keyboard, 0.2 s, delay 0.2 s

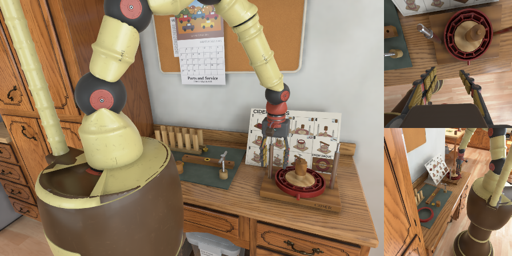R 278 515 801, 1 100 0, 87 -1 -50, 64. Base. Camera 699, -4 39 92, 100 9 0

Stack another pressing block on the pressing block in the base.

> a43 f1 w18 x1
